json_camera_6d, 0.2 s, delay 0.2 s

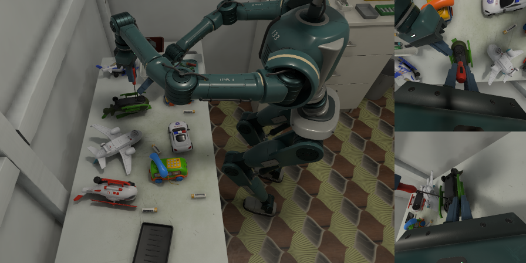R -235 -168 1133, -68 73 6, -29 -35 89, 6. L -241 -204 1020, -3 65 76, -19 75 -64, 17. Base. Camera 1614, 0 -62 -79
{"right": {"position": [-0.235, -0.168, 1.133], "rotation": [-0.674, -0.590, -0.444, -0.286, -0.346, 0.894], "gripper": 0.006}, "left": {"position": [-0.241, -0.204, 1.020], "rotation": [0.981, 0.163, -0.101, -0.190, 0.746, -0.638], "gripper": 0.017}, "base": [0.000, 0.000, 0.000]}

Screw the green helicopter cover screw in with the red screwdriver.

{"right": {"position": [-0.235, -0.167, 1.133], "rotation": [-0.675, -0.590, -0.442, -0.285, -0.345, 0.894], "gripper": 0.000}, "left": {"position": [-0.241, -0.208, 1.013], "rotation": [0.892, 0.361, -0.273, -0.451, 0.670, -0.590], "gripper": 0.008}, "base": [0.000, 0.000, 0.000]}
